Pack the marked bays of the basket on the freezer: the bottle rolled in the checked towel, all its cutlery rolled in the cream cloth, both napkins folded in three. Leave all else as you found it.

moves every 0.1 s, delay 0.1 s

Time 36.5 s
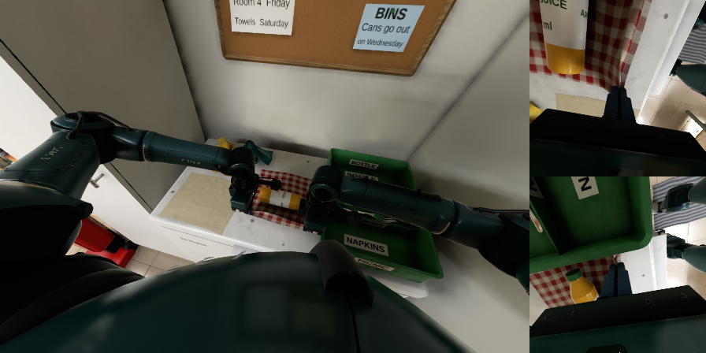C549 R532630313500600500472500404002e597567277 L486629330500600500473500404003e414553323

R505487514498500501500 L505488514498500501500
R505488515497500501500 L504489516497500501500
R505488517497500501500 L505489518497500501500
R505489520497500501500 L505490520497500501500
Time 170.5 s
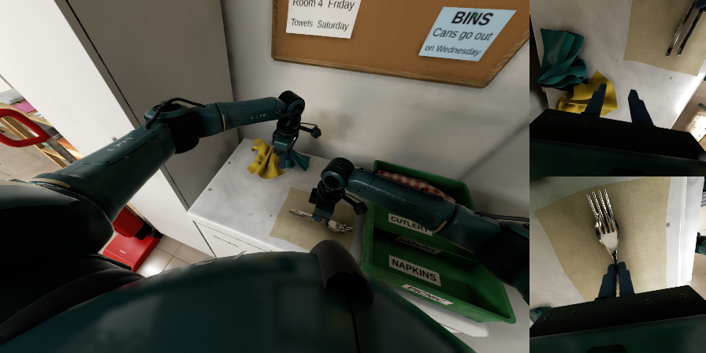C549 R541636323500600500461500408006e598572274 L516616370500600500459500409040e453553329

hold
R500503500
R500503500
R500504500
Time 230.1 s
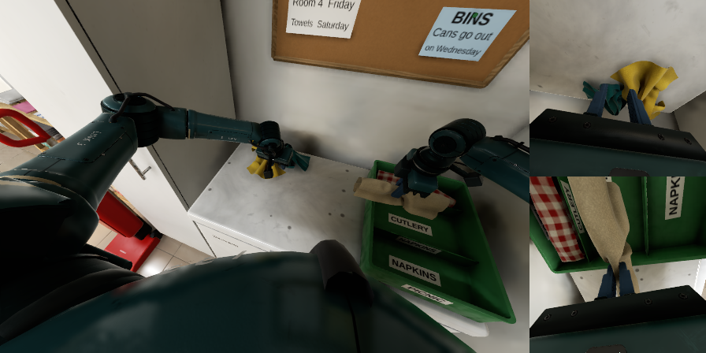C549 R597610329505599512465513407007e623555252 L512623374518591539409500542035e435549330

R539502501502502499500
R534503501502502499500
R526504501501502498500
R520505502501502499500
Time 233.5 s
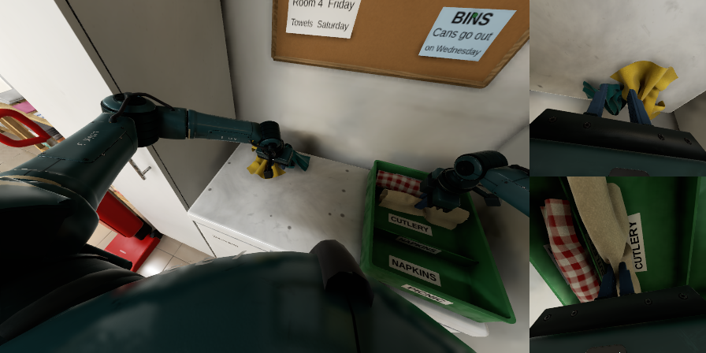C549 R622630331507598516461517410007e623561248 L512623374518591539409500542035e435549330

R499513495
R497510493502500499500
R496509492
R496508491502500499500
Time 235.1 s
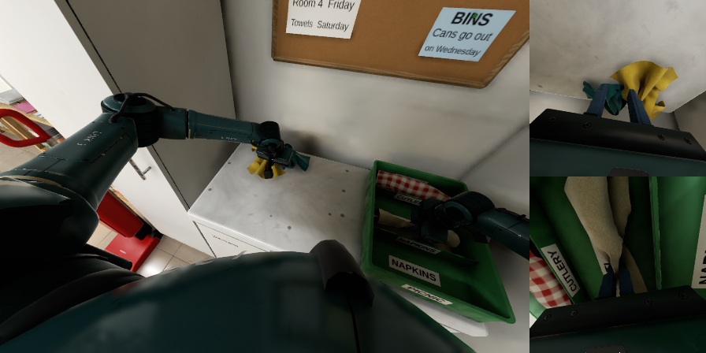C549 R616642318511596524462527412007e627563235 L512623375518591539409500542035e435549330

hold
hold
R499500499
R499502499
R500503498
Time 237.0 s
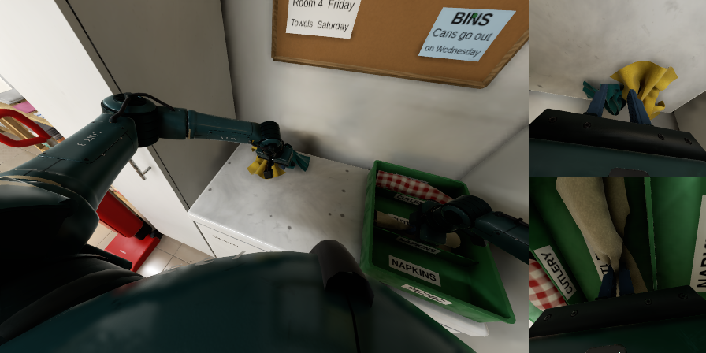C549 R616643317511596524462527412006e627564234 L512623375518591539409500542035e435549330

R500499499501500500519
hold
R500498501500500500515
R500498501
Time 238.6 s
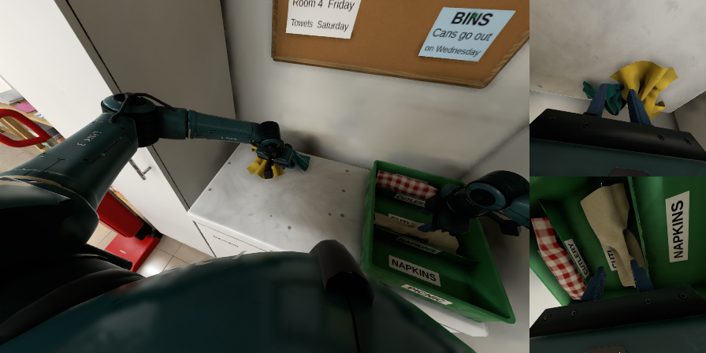C549 R612620315511597520453523415044e629556233 L512623375518591539409500542035e435549330

R481483503500512502500
R478491503501514503500e498499511
R475495502502516504497
R470496501502517504500
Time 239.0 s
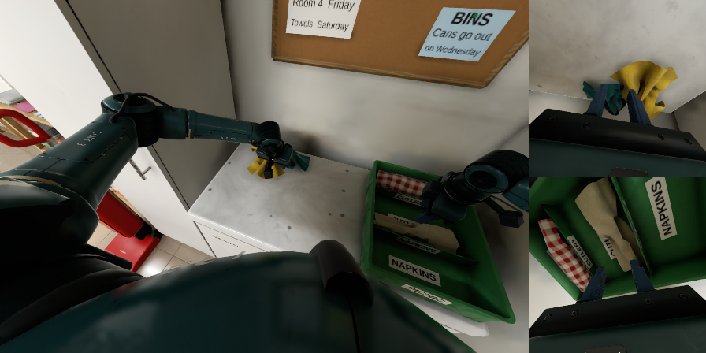C549 R604613316511598518437521425044e629555237 L512623374518591539409500542035e435549330

R465497501502516504500
R461498501503516504500
R458499501503517504500
R455499501503517504500
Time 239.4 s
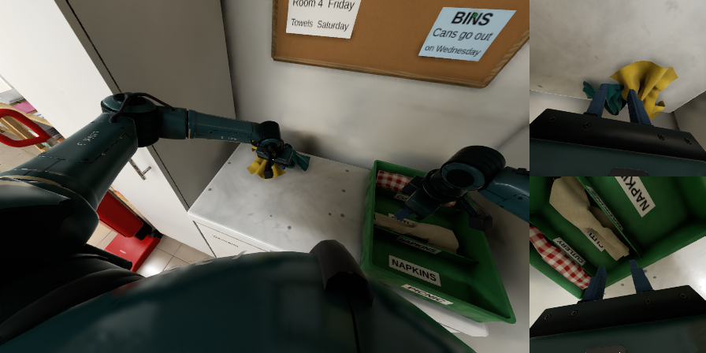C549 R589612316510598519420519443041e625559244 L512623374518591539409500542035e435549330

R455499501502516504500
R471500500501511503500
R489501500
hold
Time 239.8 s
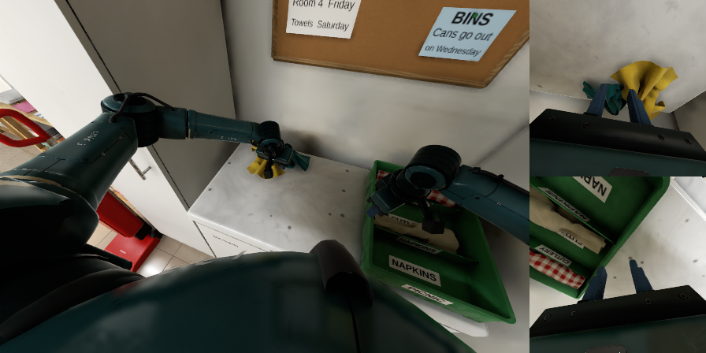C549 R574611316509598519410516459041e621563251 L512623374518591539409500542035e435549330

R501500500
hold
hold
L504507506500500500491
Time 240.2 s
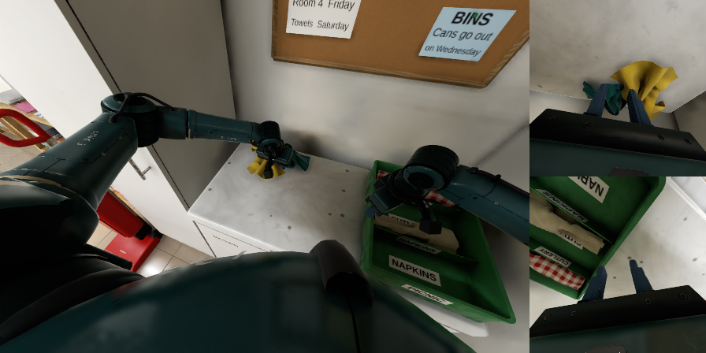C549 R574611316509598519410516459041e621563251 L512623374518591539409500542035e435549330

L508514513500500500482
L509518515
L508517514500500500488
L506516512
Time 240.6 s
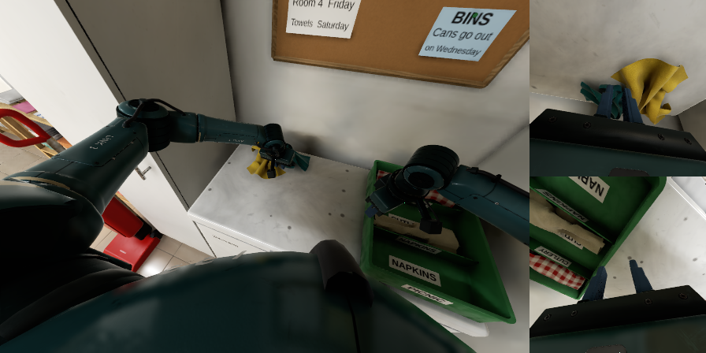C549 R574611316509598519410516459041e621563251 L515630380517591538409500542009e441553330

L506516510
L504515508
L504514507
L503514506
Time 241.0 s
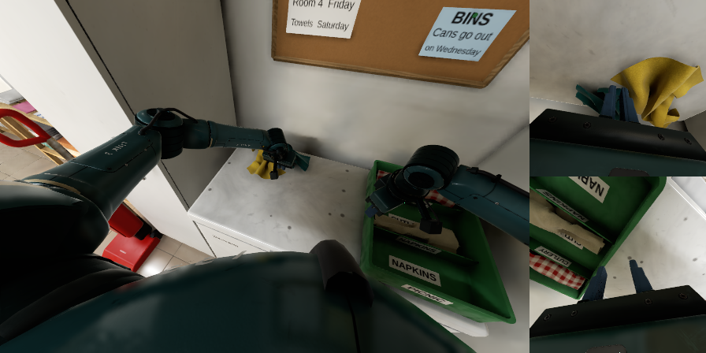C549 R574611316509598519410516459041e621563251 L517636384517591538409500542009e447557329

L502513505500500500503
L501513504500500500503
L500512503500500500495
hold
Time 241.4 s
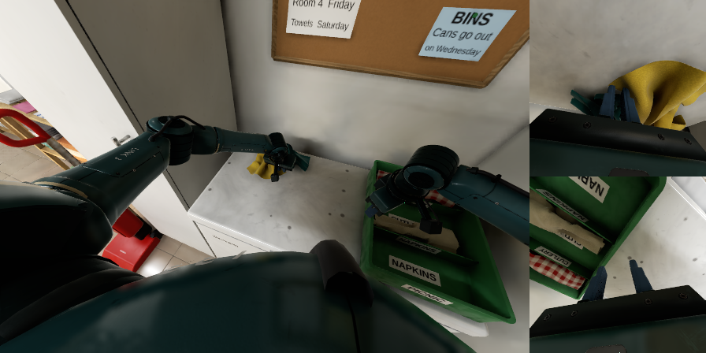C549 R574611316509598519410516459041e621563251 L517641386517591538409500542003e450561328

L500503500
L500500500
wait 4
L500501501
L500502501
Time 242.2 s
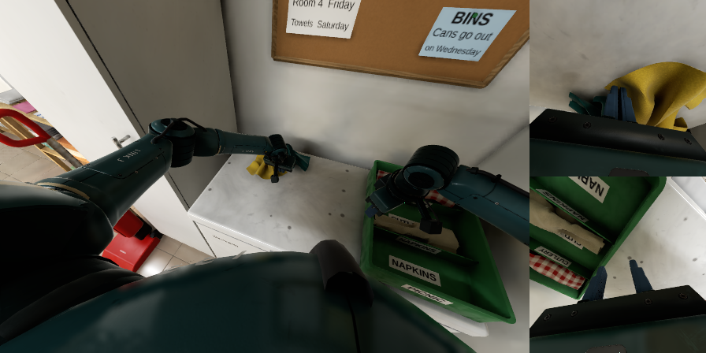C549 R574611316509598519410516459041e621563251 L517642386517591538409500542003e451561328

L501502500
L501503500
hold
L500502500
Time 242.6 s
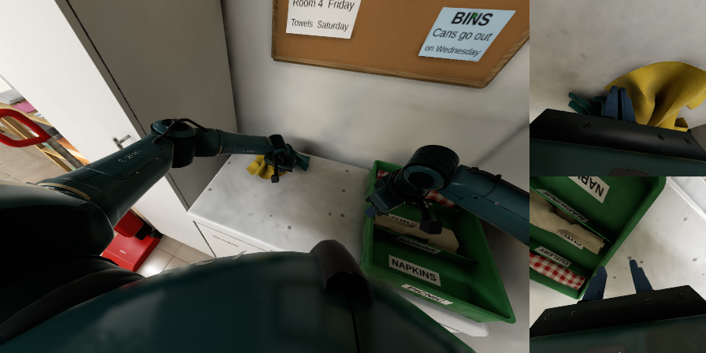C548 R574611316509598519410516459041e621563251 L518642386517591538409500542003e451561328

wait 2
L500503495500503500500
L502503487500508500500
L504504481500511500500
L505506479500513500500
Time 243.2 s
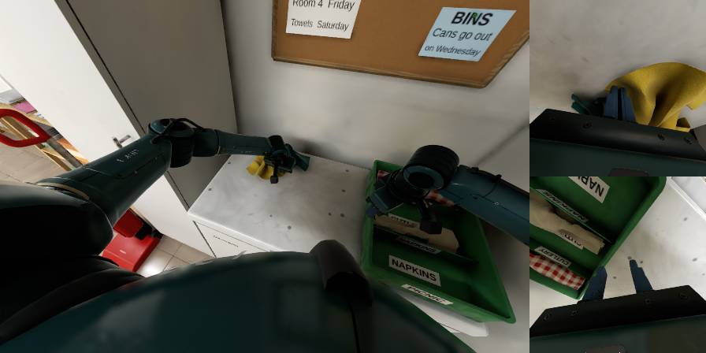C548 R574611316509598519410516459041e621563251 L518642383520590537412500548003e448561328

L505507479499513500500
L505508479499513500500
L505508478499512500500
L505509477499511501500
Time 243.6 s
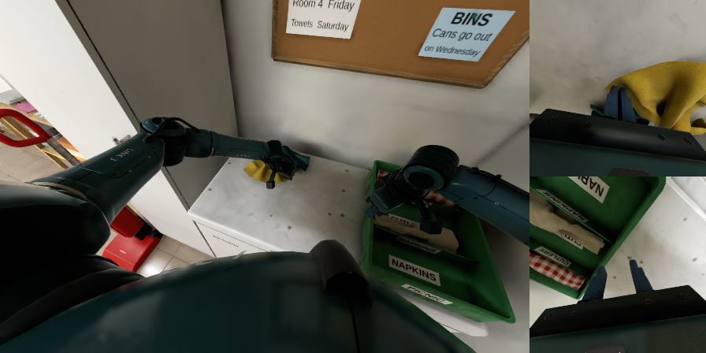C548 R574611316509598519410516459041e621563251 L521642376527590534422500563003e445560328

L506509476498510501500
L506509476498510501500
L506509476499510500500
L506509477499510501500
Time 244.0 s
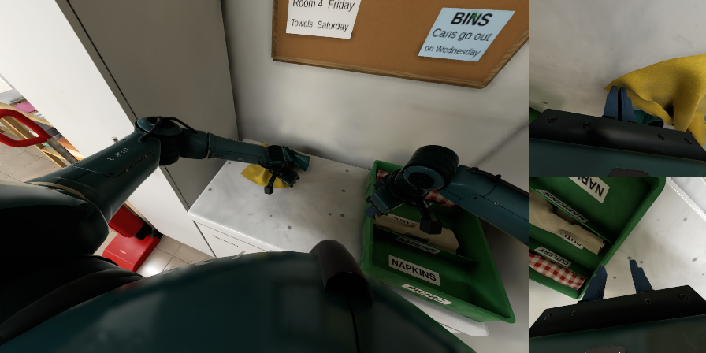C548 R574611316509598519410516459041e621563251 L524642366533590530433500574003e443560328

L507509477498510501500
L508508476498510501500
L508508476499510501500
L508507477499510501500
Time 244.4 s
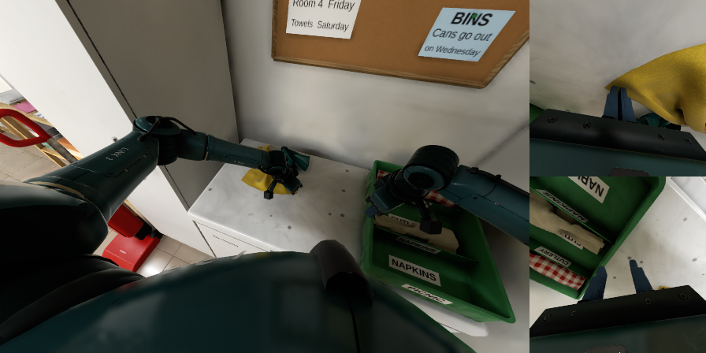C548 R574611316509598519410516459041e621563251 L527643359535590525443500582003e443560328

L508507478498510501500
L509506479498509501500
L510506479499507501500
L510505479499507500500
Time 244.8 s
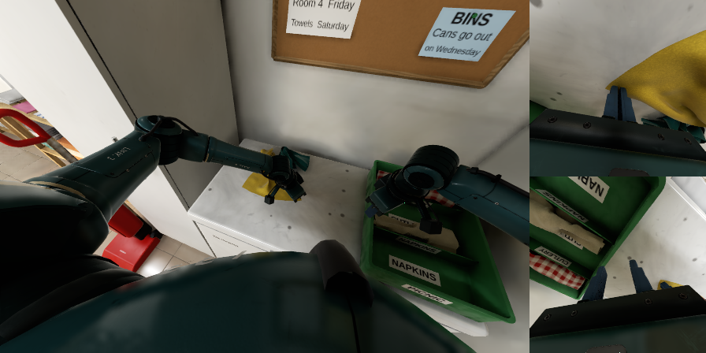C548 R574611316509598519410516459041e621563251 L532643350538590520454500589003e445560328

L511504479499507500500
L511504480499507500500
L512503481500507501500
L512502482500507501500
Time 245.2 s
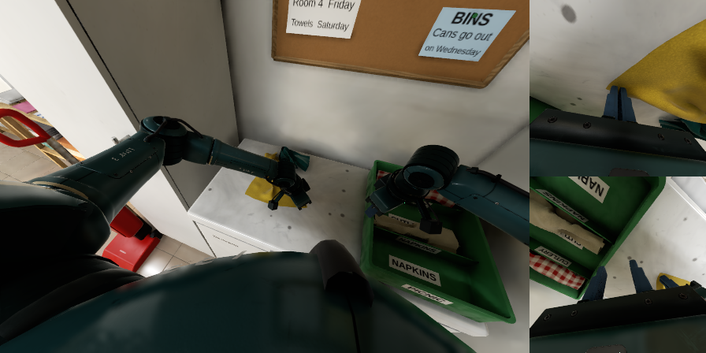C548 R574611316509598519410516459041e621563251 L536643344540590516462500593003e447560328

L513502482499507500500
L513501483499506500500
L513500484500504500500
L514500485500503500500
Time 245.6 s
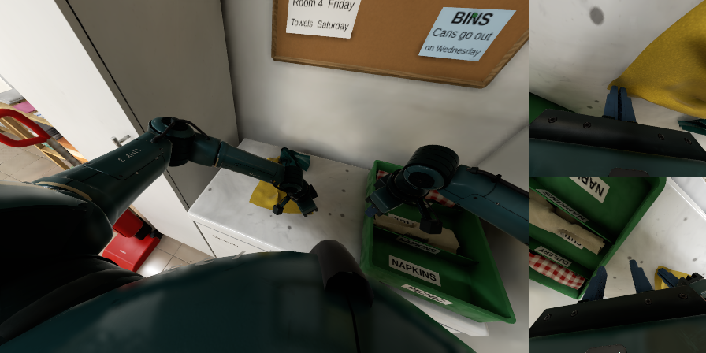C549 R574611316509598519410516459041e621563251 L542643336541590512471500596003e452561328

L515499486500502500500
L515499486
L515499487500501500500
L516500488500502500500
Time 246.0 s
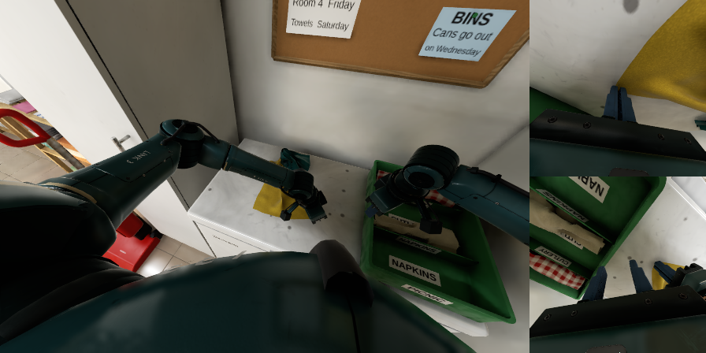C549 R574611316509598519410516459041e621563251 L547642331541591512473500596003e457562327

L513501490
L507501495
hold
hold
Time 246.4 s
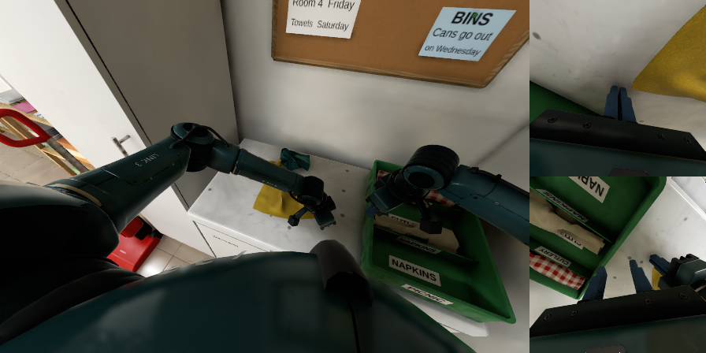C549 R574611316509598519410516459041e621563251 L551643327541591511474500597003e460562326

hold
R499501500500500500497 L491491502499493502505
R499501501 L483483503499485503506
R498501501 L479480504498481504500
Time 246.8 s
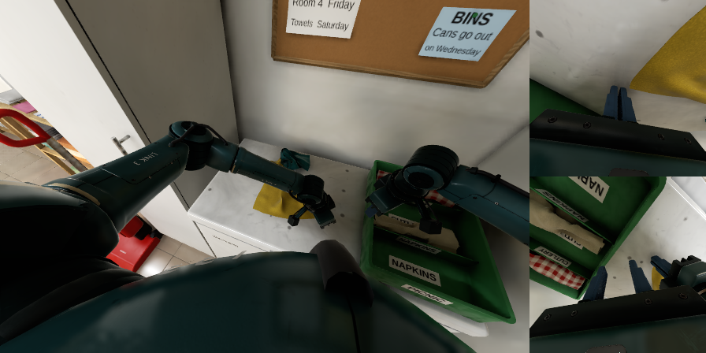C549 R574611316509598519410516459038e621563251 L548639328538591514464500593008e458560327

R498501502 L479483503498481504504
R497501502500499500500 L480487504498481504500
R497501502500498500500 L481491504498482504500
R496501502499494500500 L481494504497482503500
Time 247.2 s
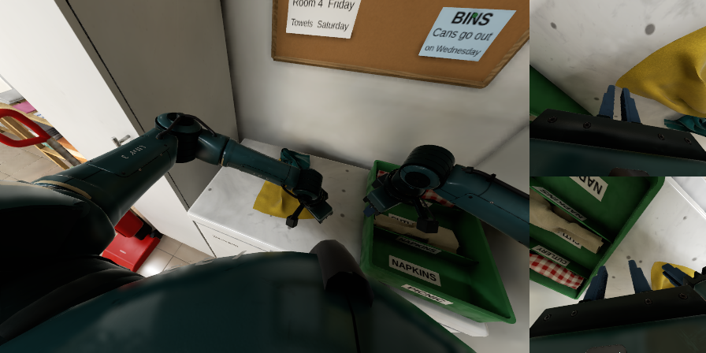C549 R573612317509598519411516458038e620564252 L539633330528594521440500580012e454558328

R495502502498491500497 L482496504496481502503
R494502503498489499500 L482497504496481502500
R493502503497489499500 L482497504496481502500
R493503503497489499500 L482497504497481502500
